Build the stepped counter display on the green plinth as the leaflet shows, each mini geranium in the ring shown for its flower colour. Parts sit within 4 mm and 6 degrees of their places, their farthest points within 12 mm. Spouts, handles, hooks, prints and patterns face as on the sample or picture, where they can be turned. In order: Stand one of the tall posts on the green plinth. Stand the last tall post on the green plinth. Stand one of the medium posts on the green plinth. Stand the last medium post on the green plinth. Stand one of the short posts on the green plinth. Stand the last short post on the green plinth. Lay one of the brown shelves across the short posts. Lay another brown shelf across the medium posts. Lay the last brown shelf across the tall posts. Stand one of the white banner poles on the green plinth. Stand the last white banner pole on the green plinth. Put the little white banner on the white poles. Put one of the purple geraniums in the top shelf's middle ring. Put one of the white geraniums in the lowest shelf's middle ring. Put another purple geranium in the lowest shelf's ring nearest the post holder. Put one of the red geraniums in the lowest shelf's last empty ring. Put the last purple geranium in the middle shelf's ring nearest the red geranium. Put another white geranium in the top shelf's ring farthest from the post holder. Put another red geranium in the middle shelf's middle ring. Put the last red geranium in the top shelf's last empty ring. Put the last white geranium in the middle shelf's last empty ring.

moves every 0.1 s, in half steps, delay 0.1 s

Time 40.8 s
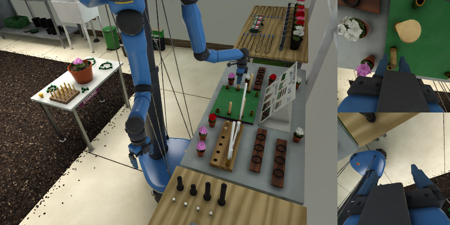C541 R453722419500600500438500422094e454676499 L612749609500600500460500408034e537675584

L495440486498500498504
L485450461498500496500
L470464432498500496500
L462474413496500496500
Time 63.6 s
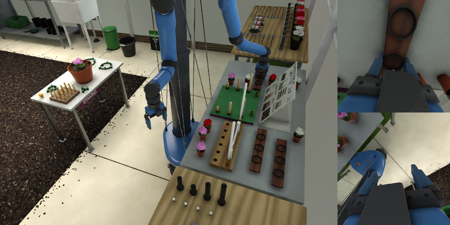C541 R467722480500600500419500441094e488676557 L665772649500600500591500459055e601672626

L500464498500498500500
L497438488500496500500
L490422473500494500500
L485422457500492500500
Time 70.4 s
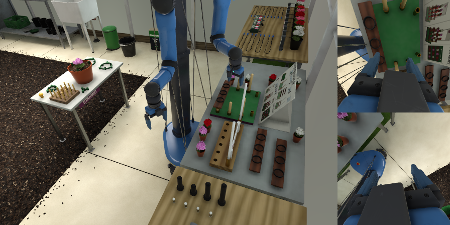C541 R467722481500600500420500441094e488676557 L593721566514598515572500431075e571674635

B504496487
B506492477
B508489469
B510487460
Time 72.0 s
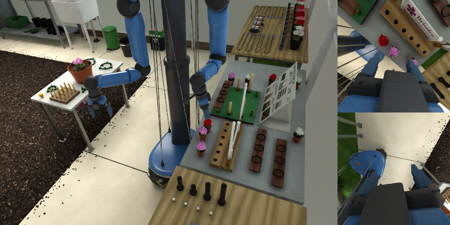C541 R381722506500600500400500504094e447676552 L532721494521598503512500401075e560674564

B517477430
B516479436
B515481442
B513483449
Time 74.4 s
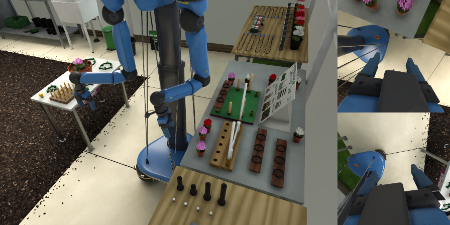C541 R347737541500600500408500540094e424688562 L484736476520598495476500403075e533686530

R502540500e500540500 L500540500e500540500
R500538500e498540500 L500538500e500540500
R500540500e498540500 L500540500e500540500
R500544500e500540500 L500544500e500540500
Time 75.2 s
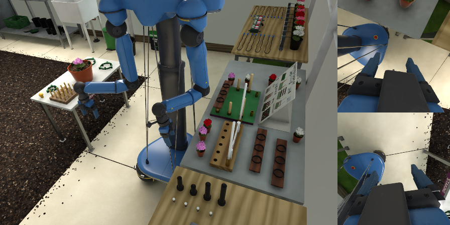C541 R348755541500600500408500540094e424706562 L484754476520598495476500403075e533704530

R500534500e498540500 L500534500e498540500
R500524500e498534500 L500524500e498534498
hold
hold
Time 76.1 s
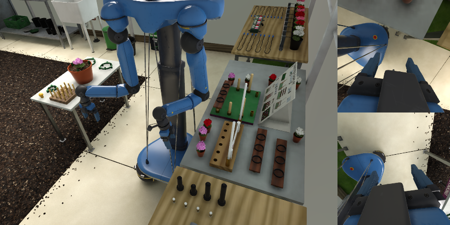C541 R348761541500600500408500540094e424715562 L484760476520598495476500403075e533713530

L566486472499496492500
L584480466497492490500
L593474464497490490500
L594470466499490490500
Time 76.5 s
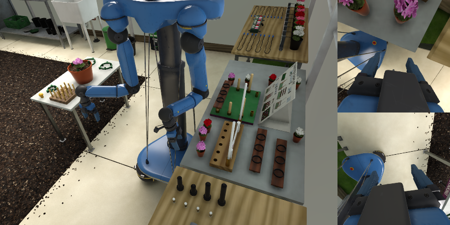C541 R348761541500600500408500540094e424715562 L498756470526597495480500402075e533712535

L596468468499488490500
L598466470499486490500
L598466474499486492500
L598466478498486494500
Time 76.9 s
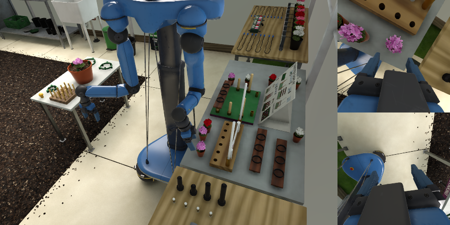C541 R348761541500600500408500540094e424715562 L519748463532595497489501401075e526712538

L601468483498484494500
L603474489498482496500
L604480497500480496500
L604484505500478498500
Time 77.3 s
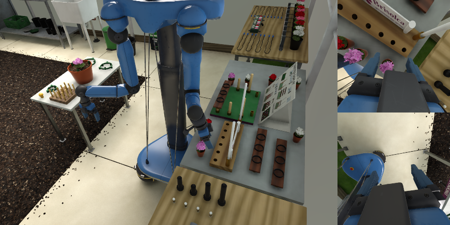C541 R348761541500600500408500540094e424715562 L541741460535594501501500400075e519713535

L603490513500478500500
L603494521498476500500
L602500529498474500500
L600506533500474502500
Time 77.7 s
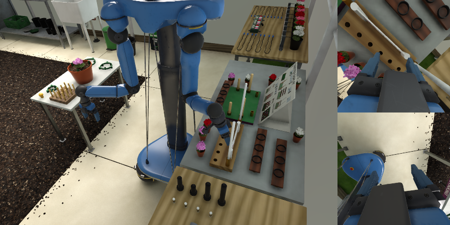C541 R348761541500600500408500540094e424715562 L564739462533594507519500402075e515714527

L598508533498474504500
L598510527498472506500
L597512516498472506500
L594512506496472506500
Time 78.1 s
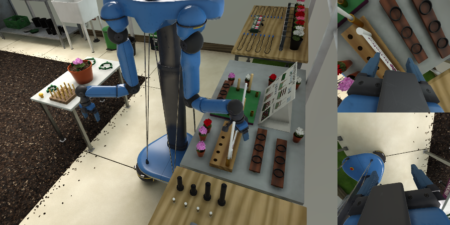C541 R348761541500600500408500540094e424715562 L586740469528595512538500408075e520715517

L589510492496472506500
L584508479495472508500
L576508469493472508500
L571510457491470507500
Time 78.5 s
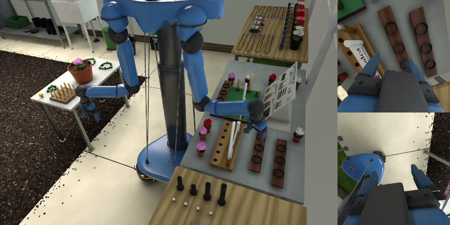C541 R348761541500600500408500540094e424715562 L606742468519597514557501418075e535713506

L566510444491470507500
L562510438489468507500
L560516436487468507500
L556524438487468507500
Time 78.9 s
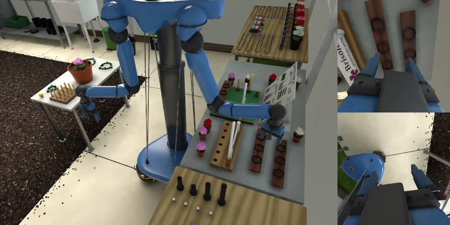C541 R348761541500600500408500540094e424715562 L621744457509599511575500434075e552706495

L548534447487470507500
L537540458487472507500
L522540473490478503500
L509534487492484501500
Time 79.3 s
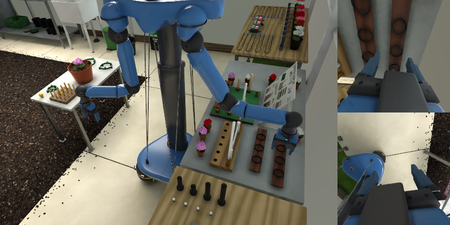C541 R348761541500600500408500540094e424715562 L631751445501600504588501453075e564697487

L502520494
L500508498
hold
hold
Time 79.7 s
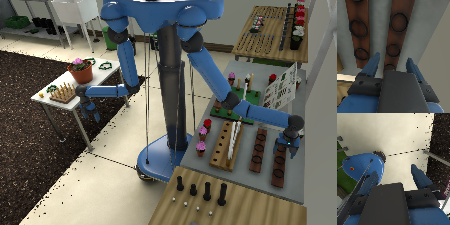C541 R348761541500600500408500540094e424715562 L633755443500600501592500460075e566696487

L500522502
L500544502
L500558502
L502562502500500500460
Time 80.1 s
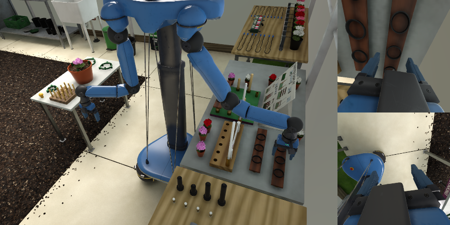C541 R348761541500600500408500540094e424715562 L632760444500600501592500460075e566696487

L500558502500500500460
L500546502498500500460
L500526500
hold
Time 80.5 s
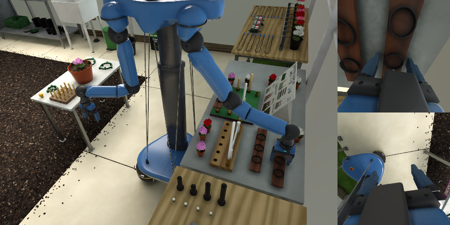C541 R348761541500600500408500540094e424715562 L632772444500600500592500460075e568694486

L500502500500500500460
L500502500500500500490
L500502500500500500490
L500502500500500500490
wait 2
L502480500
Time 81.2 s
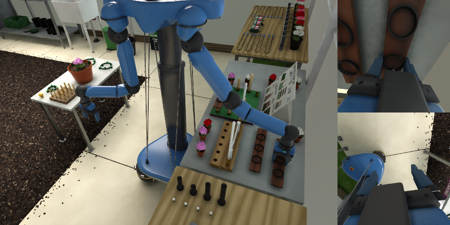C541 R348761541500600500408500540094e424715562 L632773444500600500592500460055e568694486

L502456496
L505432484500498500500
L506416474
L510408463502498500500
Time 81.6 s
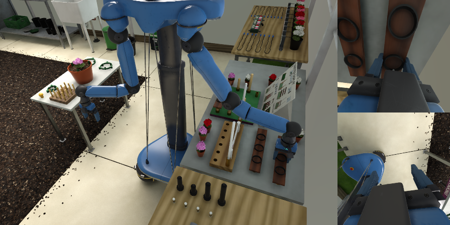C541 R348761541500600500408500540094e424715562 L633764442500600500592500460055e567695486

L513408457502496500500
L513408455500496500500
L513408455
L513408457500498500500
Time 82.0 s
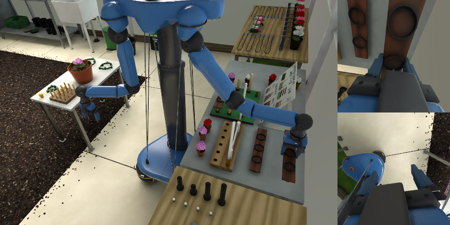C541 R348761541500600500408500540094e424715562 L635743433500600500593500462055e571689480

L513408457500496500500
L511410455500496500500
L513412453
L513414455500498500500
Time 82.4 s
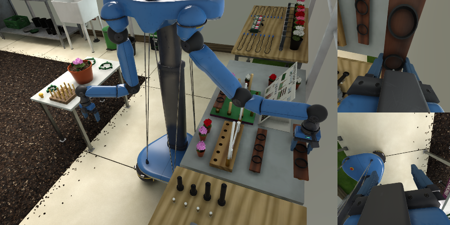C541 R348761541500600500408500540094e424715562 L638722423500600500594500465055e576678472

L513418459500496500500
L510436469
L505454478
L503478488498500500500
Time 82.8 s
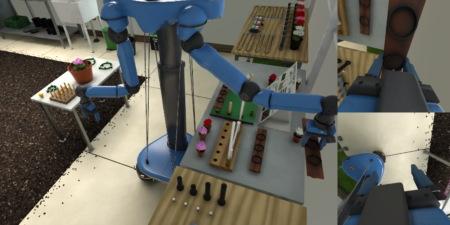C541 R348761541500600500408500540094e424715562 L641704414500600501594500467055e581664465

hold
hold
hold
hold
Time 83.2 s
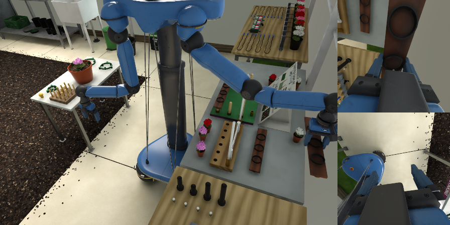C541 R348761541500600500408500540094e424715562 L641701413500600500594500467055e582662464

B502497506
B507492516
B513486528
B519481539
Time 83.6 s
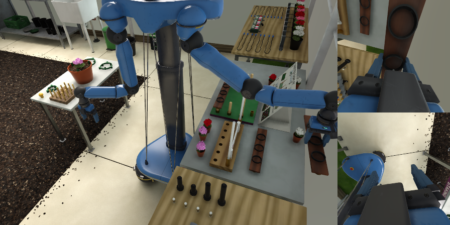C541 R346760536500600500407500537094e422715560 L644702418500600500595500470055e582662466

B523476548
B527472556
B531468563
B534466570
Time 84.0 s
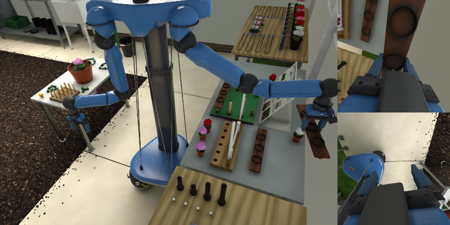C541 R336761509500600500402500521094e409715547 L649701439500600500599500485055e581662476

B536465574
B537465576
B537464575
R500502500 B536464574
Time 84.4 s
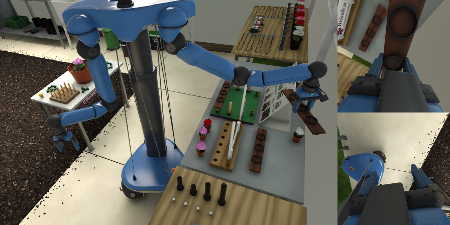C541 R330761469500600500400500498094e393715522 L651701472500600500600500508055e577662492

B534466572
B532468567
B529471560
B525475553
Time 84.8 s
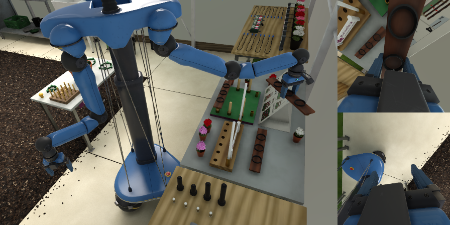C541 R333761430500600500403500477094e383715495 L645701503501600500596500530055e569662507

B520479544
L502502502 B515483533
B510489522
B505495511
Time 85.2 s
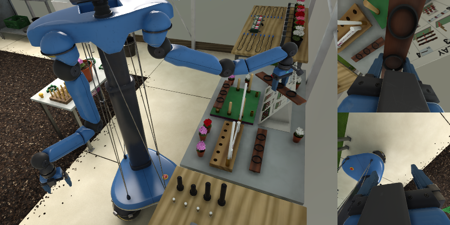C541 R339761408500600500406500465094e380715477 L640701519500600500591500541055e562662515

hold
hold
hold
hold
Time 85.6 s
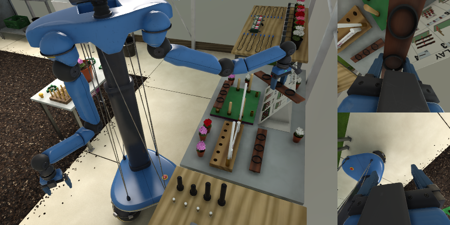C541 R340761407500600500407500464094e380715475 L639701521500600500591500542055e561662516

hold
hold
hold
hold
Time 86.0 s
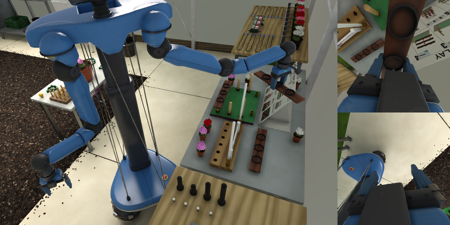C541 R340761407500600500407500464094e380715475 L639701521500600500591500542055e561662516

L500502504
L493508518500508500500
L484516537500516500500
L476524561500522500500
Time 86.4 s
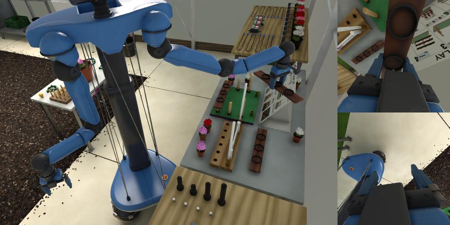C541 R340761407500600500407500464094e380715475 L638702524500600500592500538055e561662517

L469528580500530500500
L462528590500534500500
L458526593500532500500
L454526591500532500500
